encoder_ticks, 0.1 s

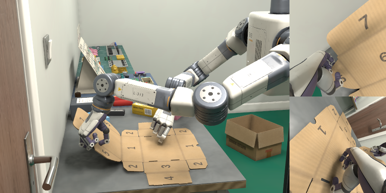R joints 38 38 -65 114 40 -54 -19, 474 -40 2, 37 -6 -93, 18 98 1, 31, tips 15 15 108, 16 79 108, 6 43 74, -10 40 66, -21 39 60. L joints 65 17 -54 56 45 -82 32, 697 158 70, -32 -1 -95, -95 -5 32, 2, tips 18 -36 103, 18 -63 105, 6 -43 65, -9 -40 60, -21 -40 54. Torso joints 682. Base. Camera 644 1303 582, -8 -95 -28, -100 9 -2
2483,2477,1311,3347,2507,1436,1830,31,15,15,108,16,79,108,6,43,74,-10,40,66,-21,39,60,2790,2244,1432,2690,2556,1110,2413,2,18,-36,103,18,-63,105,6,-43,65,-9,-40,60,-21,-40,54,682,0,0,2048

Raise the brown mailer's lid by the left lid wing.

2478,2476,1305,3332,2507,1445,1822,31,17,15,109,17,78,110,6,44,74,-10,40,67,-21,39,60,2782,2261,1434,2728,2561,1116,2394,1,18,-37,102,19,-58,103,6,-44,63,-10,-40,57,-21,-40,52,681,0,0,2048
